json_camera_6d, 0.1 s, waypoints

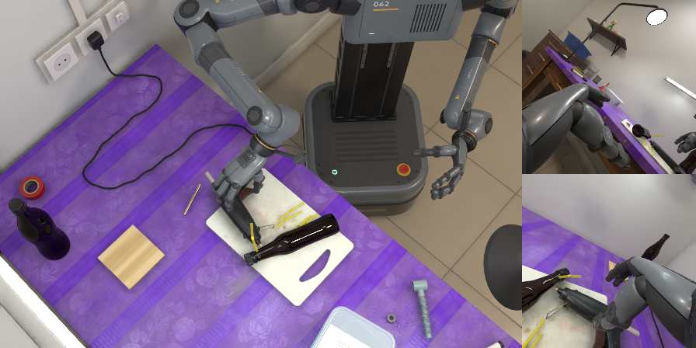R -47 54 1657, -8 62 78, -82 41 -41, 69, tips 17 4 124, 27 89 125, 6 90 125, -16 90 121. L 423 -9 1749, -95 30 -8, -28 -76 58, 96, tips 17 13 122, 29 -106 124, 6 -107 125, -18 -107 121. Camera 1641, -3 -41 -91
{"right": {"position": [-0.047, 0.054, 1.657], "rotation": [0.570, 0.668, -0.478, -0.818, 0.406, -0.408], "gripper": 0.069, "thumb": [0.017, 0.004, 0.124], "index": [0.027, 0.089, 0.125], "middle": [0.006, 0.090, 0.125], "ring": [-0.016, 0.090, 0.121]}, "left": {"position": [0.423, -0.009, 1.749], "rotation": [-0.112, -0.580, -0.807, -0.285, -0.759, 0.585], "gripper": 0.096, "thumb": [0.017, 0.013, 0.122], "index": [0.029, -0.106, 0.124], "middle": [0.006, -0.107, 0.125], "ring": [-0.018, -0.107, 0.121]}}

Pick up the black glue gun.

{"right": {"position": [-0.048, 0.061, 1.671], "rotation": [0.562, 0.671, -0.483, -0.824, 0.400, -0.402], "gripper": 0.065, "thumb": [0.017, 0.006, 0.124], "index": [0.027, 0.087, 0.125], "middle": [0.006, 0.089, 0.124], "ring": [-0.016, 0.089, 0.121]}, "left": {"position": [0.423, -0.010, 1.749], "rotation": [-0.113, -0.579, -0.807, -0.285, -0.759, 0.585], "gripper": 0.096, "thumb": [0.017, 0.013, 0.122], "index": [0.029, -0.106, 0.124], "middle": [0.006, -0.107, 0.125], "ring": [-0.018, -0.107, 0.121]}}
